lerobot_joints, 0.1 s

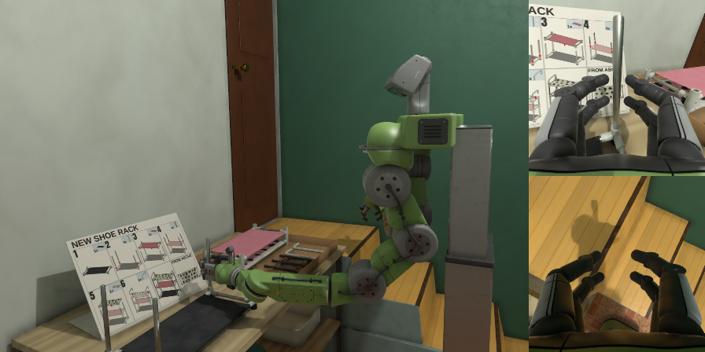R joints 62 -12 65 70 146 108 -125, 331 -672 893, 26 -49 -83, -88 -47 0, 40, tips 18 -28 147, 18 28 147, -18 28 147, -18 -28 147. L joints 19 -26 60 58 100 -45 14, 652 226 905, 94 -34 0, -34 -94 0, 22, tips 19 19 146, 18 -19 146, -18 -19 147, -18 19 146. Torso joints 619. Base. Camera -138 1233 1373, 49 -86 -14, -87 -49 -3
{"right_j1.pos": 62.3, "right_j2.pos": -12.4, "right_j3.pos": 64.7, "right_j4.pos": 70.5, "right_j5.pos": 145.8, "right_j6.pos": 107.8, "right_j7.pos": -124.9, "right_grip.pos": 32, "right_thumb_x.pos": 18.4, "right_thumb_y.pos": -28.1, "right_thumb_z.pos": 146.5, "right_index_x.pos": 18.4, "right_index_y.pos": 28.1, "right_index_z.pos": 147.0, "right_middle_x.pos": -18.4, "right_middle_y.pos": 28.1, "right_middle_z.pos": 147.0, "right_ring_x.pos": -18.4, "right_ring_y.pos": -28.1, "right_ring_z.pos": 146.9, "left_j1.pos": 18.9, "left_j2.pos": -26.4, "left_j3.pos": 59.7, "left_j4.pos": 58.2, "left_j5.pos": 100.2, "left_j6.pos": -45.0, "left_j7.pos": 13.6, "left_grip.pos": 17, "left_thumb_x.pos": 18.6, "left_thumb_y.pos": 18.7, "left_thumb_z.pos": 146.0, "left_index_x.pos": 18.4, "left_index_y.pos": -19.0, "left_index_z.pos": 146.3, "left_middle_x.pos": -18.4, "left_middle_y.pos": -18.9, "left_middle_z.pos": 146.5, "left_ring_x.pos": -18.4, "left_ring_y.pos": 19.2, "left_ring_z.pos": 146.3, "t1.pos": 619.4, "forward.pos": 0.0, "left.pos": 0.0, "turn_left.pos": 0.0}

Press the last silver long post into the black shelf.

{"right_j1.pos": 62.3, "right_j2.pos": -12.4, "right_j3.pos": 64.7, "right_j4.pos": 70.5, "right_j5.pos": 145.8, "right_j6.pos": 107.8, "right_j7.pos": -124.9, "right_grip.pos": 32, "right_thumb_x.pos": 18.4, "right_thumb_y.pos": -28.3, "right_thumb_z.pos": 146.6, "right_index_x.pos": 18.4, "right_index_y.pos": 28.4, "right_index_z.pos": 147.0, "right_middle_x.pos": -18.4, "right_middle_y.pos": 28.4, "right_middle_z.pos": 147.0, "right_ring_x.pos": -18.4, "right_ring_y.pos": -28.5, "right_ring_z.pos": 147.0, "left_j1.pos": 19.6, "left_j2.pos": -27.8, "left_j3.pos": 60.1, "left_j4.pos": 59.2, "left_j5.pos": 100.3, "left_j6.pos": -45.8, "left_j7.pos": 13.9, "left_grip.pos": 18, "left_thumb_x.pos": 18.6, "left_thumb_y.pos": 18.9, "left_thumb_z.pos": 146.1, "left_index_x.pos": 18.4, "left_index_y.pos": -19.5, "left_index_z.pos": 146.6, "left_middle_x.pos": -18.4, "left_middle_y.pos": -19.2, "left_middle_z.pos": 146.6, "left_ring_x.pos": -18.4, "left_ring_y.pos": 19.1, "left_ring_z.pos": 146.4, "t1.pos": 619.4, "forward.pos": 0.1, "left.pos": -0.1, "turn_left.pos": 0.0}
